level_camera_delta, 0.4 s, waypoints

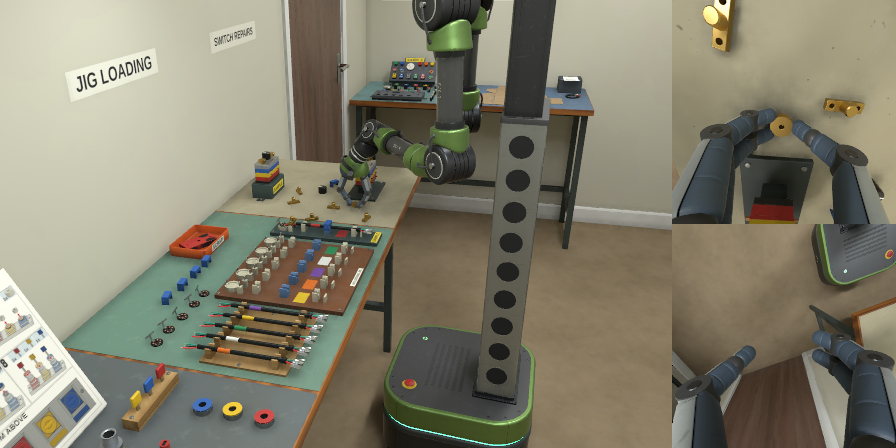R 421 565 2256, 0 100 0, -55 0 -84, 62, tips 0 -40 145, 12 39 146, -12 39 147. L 43 725 1762, 0 100 0, -96 0 28, 17, tips 0 16 145, 12 -17 146, -12 -18 146. Base. Camera 743, -1 41 91, 100 2 0

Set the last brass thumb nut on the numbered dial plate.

R500500500500500500501t500500500i500500500m500501500 L501467505500500500485t500495498i500505499m500504498 B500500500
